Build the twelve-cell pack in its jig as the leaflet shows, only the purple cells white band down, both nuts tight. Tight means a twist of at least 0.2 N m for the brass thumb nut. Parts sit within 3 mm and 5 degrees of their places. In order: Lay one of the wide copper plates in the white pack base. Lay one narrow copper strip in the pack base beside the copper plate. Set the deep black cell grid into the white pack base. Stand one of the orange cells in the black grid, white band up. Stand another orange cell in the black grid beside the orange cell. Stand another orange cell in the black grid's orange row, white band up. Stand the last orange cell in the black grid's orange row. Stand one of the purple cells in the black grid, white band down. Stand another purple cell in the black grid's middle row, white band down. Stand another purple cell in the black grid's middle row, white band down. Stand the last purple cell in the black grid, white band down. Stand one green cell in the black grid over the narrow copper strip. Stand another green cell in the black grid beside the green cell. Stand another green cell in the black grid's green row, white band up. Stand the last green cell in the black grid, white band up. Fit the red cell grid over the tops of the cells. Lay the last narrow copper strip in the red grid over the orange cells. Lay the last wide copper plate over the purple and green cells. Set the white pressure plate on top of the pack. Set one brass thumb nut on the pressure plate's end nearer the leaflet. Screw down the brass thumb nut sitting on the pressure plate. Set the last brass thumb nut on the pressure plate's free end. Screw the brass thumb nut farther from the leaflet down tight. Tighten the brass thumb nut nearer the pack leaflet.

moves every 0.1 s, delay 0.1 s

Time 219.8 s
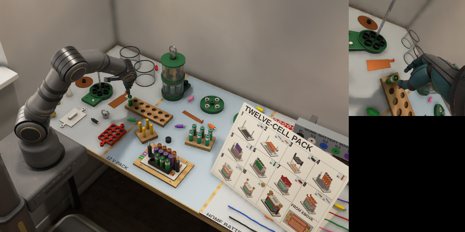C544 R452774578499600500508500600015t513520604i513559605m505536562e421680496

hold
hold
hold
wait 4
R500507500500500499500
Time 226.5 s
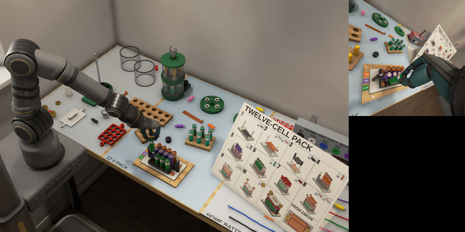C544 R479763497500600500598500518006t513526605i513552605m506537553e392668487

hold
R501512500
R500525500
R500536501
R500539501
R500535501
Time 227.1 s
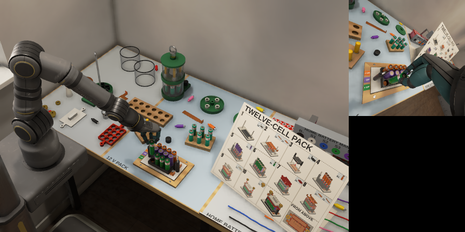C544 R479770498500600500598500518006t513526605i513552605m506537553e399669484

R500529501
R500519501
hold
hold
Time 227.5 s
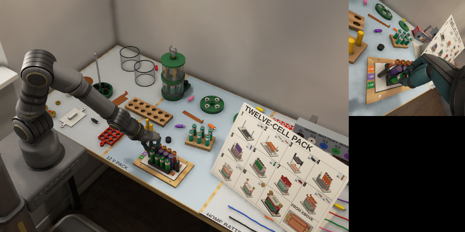C544 R479779498500600500598500518006t513526605i513552605m506537553e405672478

hold
R501500500
hold
Rt500504499i501496499
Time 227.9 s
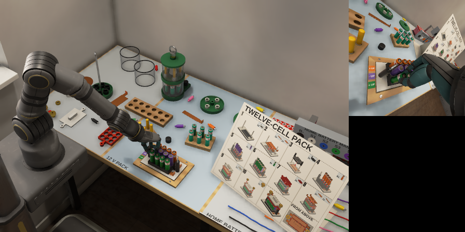C544 R479779498500600500598500518006t513526605i513552605m506537553e406672478

Rt500499500i500499500
Ri500501500
Rt500499500i500502500
Rt500498500i500502500
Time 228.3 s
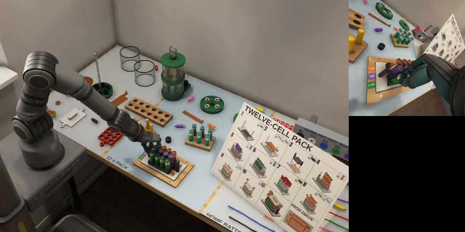C544 R479779498500600500598500518008t513525605i513553606m506537553e406672478

Ri500502500
Rm500500502
Rm500499506
hold
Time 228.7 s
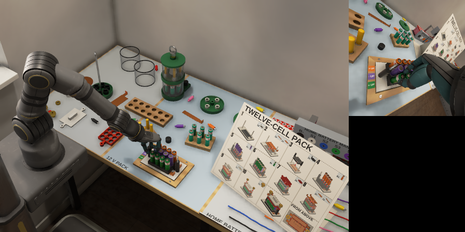C544 R479779498500600500598500518011t513523605i513555606m506537553e406672478

Rm500498504
Rm500499503
Rm500500502
hold
Rm500501501
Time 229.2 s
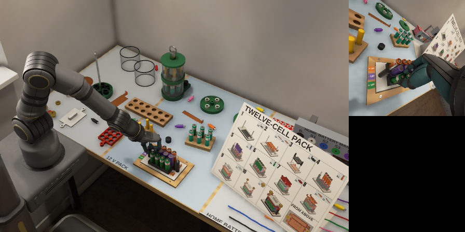C544 R479779498500600500598500518010t513523605i513556606m506536561e406672478

Rm499501502
hold
R500498500
R500491500
R500482500
R501473500
R500470501
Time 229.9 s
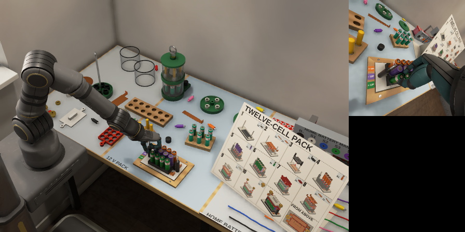C544 R479777497500600500598500518011t513523605i513556606m505537562e404671480

R500476501
R500486501
hold
hold
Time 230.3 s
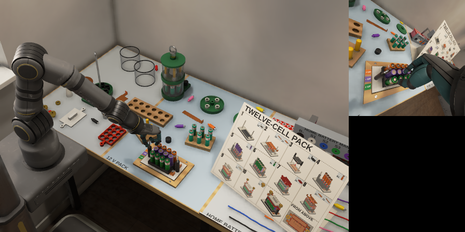C544 R479769498500600500598500518011t513523605i513556606m505537562e397669485

hold
hold
Rt500499500i500502500m500500501
Rt500492501i500510501m500500507
Rt500480501i501521501m499512529
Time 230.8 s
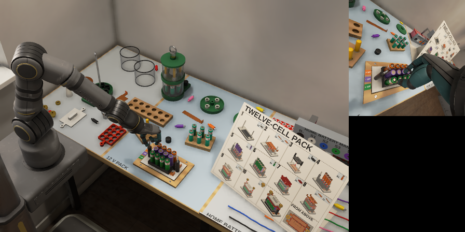C544 R479769498500600500598500518012t513522605i513557606m505537563e397669485

Rt500472500i501527499m498531540
Rt500474497i504523497m499549533
Rt500483497i504514497m500538516
Rm500524502
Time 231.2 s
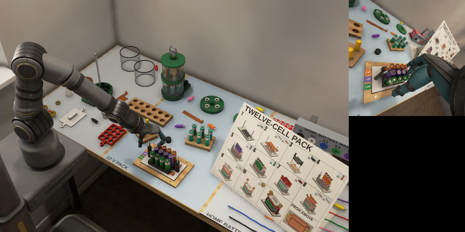C544 R479769498500600500598500518071t513495604i515585605m503572605e397669485

Rm500512499
Rm500507500
hold
R500495501t500505501i500495501m500499500
R499483504t500510502i500493502m500496500
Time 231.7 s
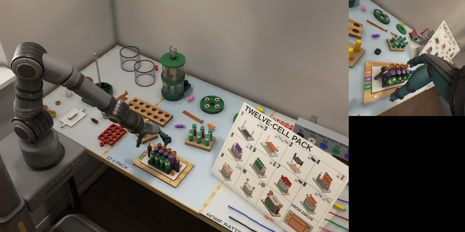C544 R479769498500600500598500518080t513490603i517589604m503589605e397669485

R496474508500497500500t500505501i500495501m500497500
R491479517500490500500t500503501m500499500
R487490523500483501500t500499500m500497500
R487499525500477500500t500499500
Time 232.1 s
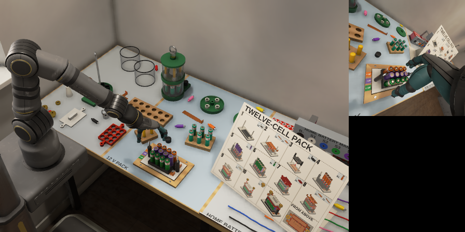C544 R478763500500600500598500521076t513496605i517583606m504586605e392668488

R487503523500475500500m500498500
R488503520501474500500
R487503518501474500500
R487503517501474500500
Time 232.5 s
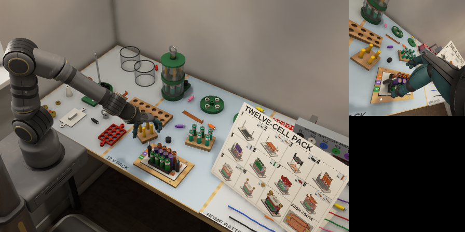C544 R473764508500600500588500547076t513495605i517583605m504584605e391668488

R486503517500474500500
R486503516500474500500
R486503516500474500500
R485503515500474500500
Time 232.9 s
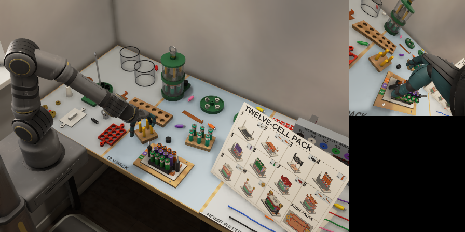C544 R469764512500600500574500568076t513495605i517583605m504584605e391668488

R485503515500474500500
R484503515500474500500
R484503515500474500500
R484502514500474501500
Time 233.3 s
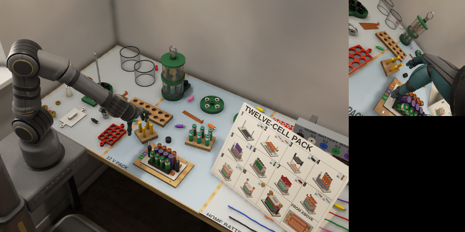C544 R464765517501600500552500586076t513495605i517583605m504584605e394668487

R484502514500474501500
R483502514500474501500
R483503514500474500500
R483503514500475500500
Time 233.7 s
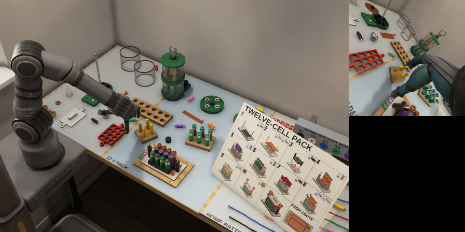C544 R459766521500600500526500597076t513495605i517583605m504584605e396669486

R483503513500475500500
R482503513500474500500
R482503513500474500500
R483503512500474500500
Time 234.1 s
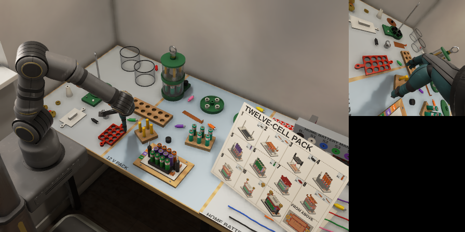C544 R453767525500600500498500600076t513495605i517583605m504584605e399669486

R483504512500475501500
R482505512500475501500
R483506512500474501500
R483507511500474500500
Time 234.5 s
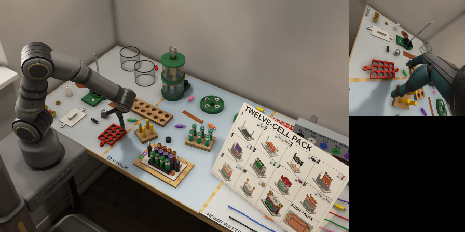C544 R447768529500600500471500596076t513495605i517583605m504584605e402670486

R483509510500474500500
R484510510500474500500
R485512510500474500500
R486514509500474500500
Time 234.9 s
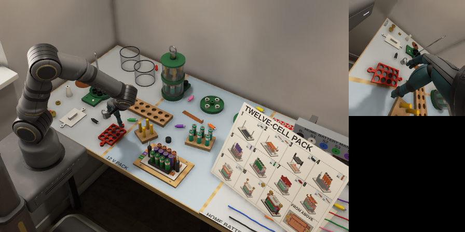C544 R442771532500600500445500583076t513495605i517583605m504584605e407672487

R487519508500475500500e524512501
R488527506500478500500
R491535505500482500500
R494539503500488500500
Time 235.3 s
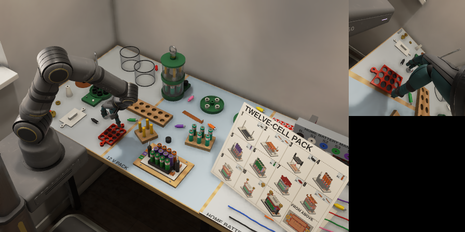C544 R437778535500600500423500563076t513495605i517583605m504584605e417677488

R497537502
R499525501
hold
hold
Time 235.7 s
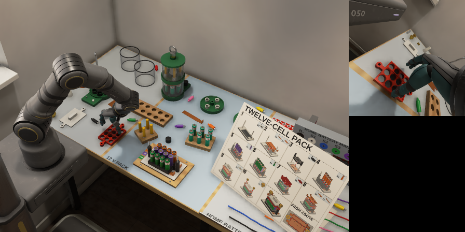C544 R436788536500600500418500557076t513495605i517583605m504584605e423681489

R500501500
hold
hold
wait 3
R501508500
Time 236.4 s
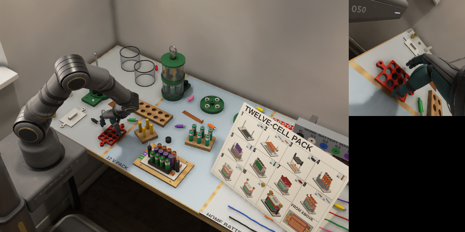C544 R436789536500600500418500557076t513495605i517583605m504584605e424682489

R502517500500500501500
R502522500
R501521500
R500515500
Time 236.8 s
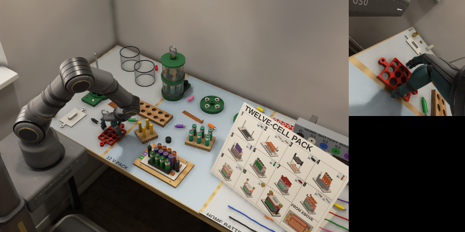C544 R436794536499600500418499557076t513495605i517583605m504584605e427684489

R500508500
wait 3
Rt500502500i500498500m500497500
Rt500505500i500495500m500495500
Rm500495500
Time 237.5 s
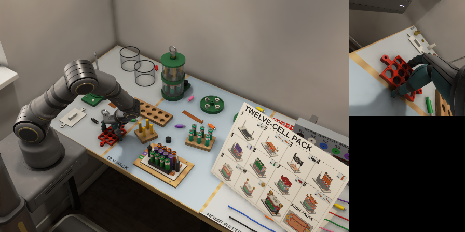C544 R436797536499600500418500557075t513496605i517583605m504583605e429687489

Rt500504500i500496500m500495500
Rt500501500i500499500m500499500
Rt500509501i500495501m500498500
Rt500517501i500491501m500496500
Rt500522501i500487501m500494500
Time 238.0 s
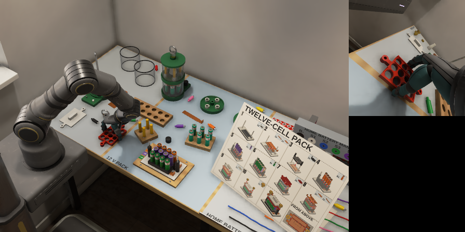C544 R436797536499600500418500557068t513499605i517579605m504579605e429687489

Rm500493500
Rt501520500i500486500m500492500
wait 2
R500482500
R501464500500502500500
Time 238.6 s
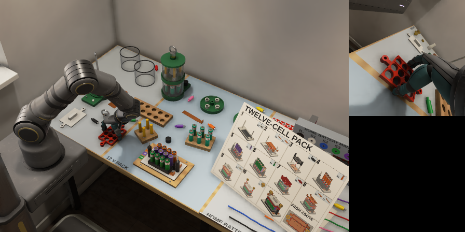C544 R436796536499600500418499557066t513500605i518578605m504579605e429686489

R503450498500508500500
R506446496500515500500
R510451493500520500500
R514458490500524500500
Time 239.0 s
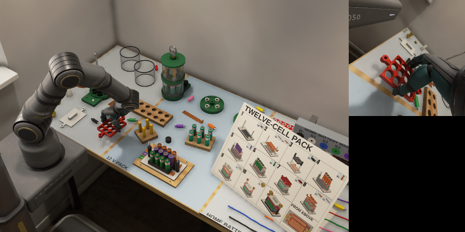C544 R438780535500600500425500567066t513500605i518578605m504579605e417677487

R519467487500525500500
R523473484500526500500
R527480481500526500500
R529485479500526500500
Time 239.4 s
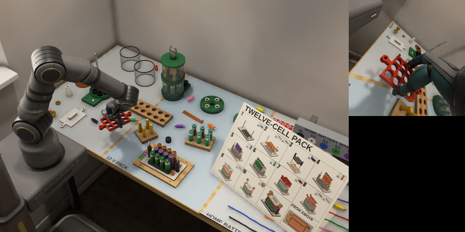C544 R443771531500600500443500582066t513500605i518578605m504579605e409673486

R531491478500525500500
R532495477500525500500
R532498477500526500500
R532499476500526500500
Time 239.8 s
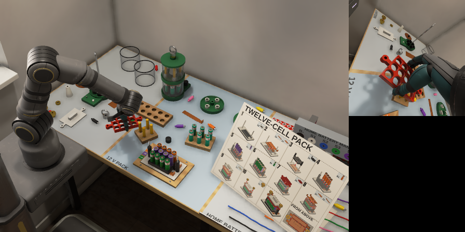C544 R453768524500600500468500595066t513500605i518578605m504579605e406672484

R532499477500526500500
R533500477500526500500
R533500477500526500500
R533500477500526500500
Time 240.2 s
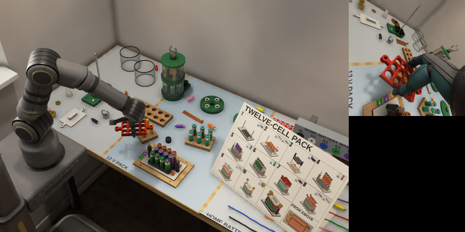C544 R463768517500600500496500600066t513500605i518578605m504579605e407672482

R532500477500526500500
R532500477499526500500
R532500477499526500500
R533499477499526500500
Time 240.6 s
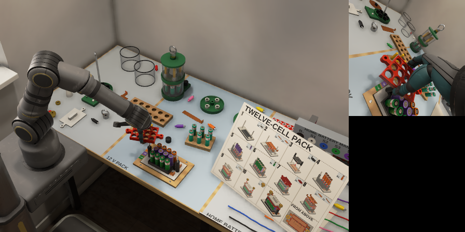C544 R473768509500600500525500597066t513500605i518578605m504579605e408673480

R534500476500525500500
R534500475500524499500
R531505477500519499500
R527509481500513499500
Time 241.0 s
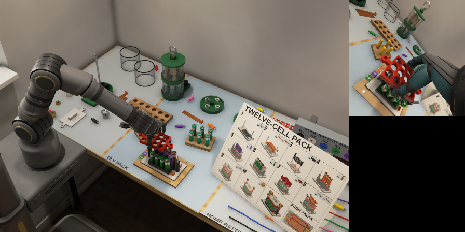C544 R483768502500600500550500587066t513500605i518578605m504579605e411674479

R518510488500507500500
Rt502520500i499487501
hold
hold
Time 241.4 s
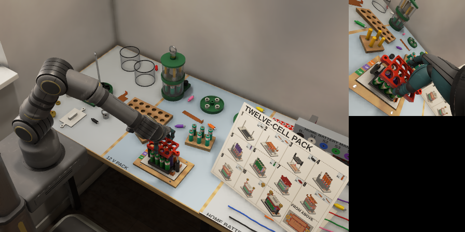C544 R489771497500600500557500582066t513500605i517578605m504579605e415676477

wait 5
R500500500
R501502500499499499500
R501503500
R501502501500499499500t499520500
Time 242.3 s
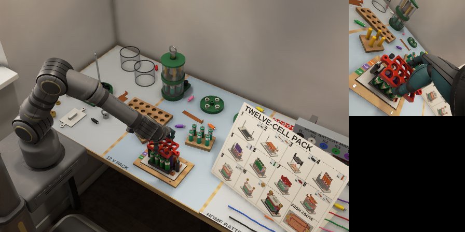C544 R489771497500600500557500582066t514500605i517578606m503579605e415677477

R500502501
R500504500
R500506500
R500507500
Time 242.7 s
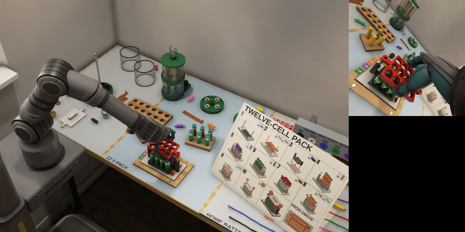C544 R489772497501600500556499583066t513500605i517579606m503579605e415677476

R500508501
R500508501
R500508501
R500507500
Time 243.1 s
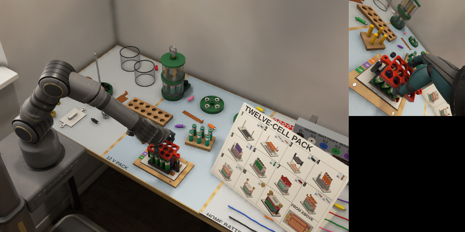C544 R489775497501600500556499583066t513500605i517578606m503579605e417678476

R500507500
R500507500
R500508501
R500508501
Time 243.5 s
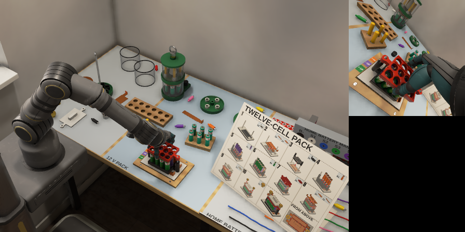C544 R489777497501600500556499583066t513500605i517578606m503579605e418679475

R501508501
R501507500
R501507500
R500506500
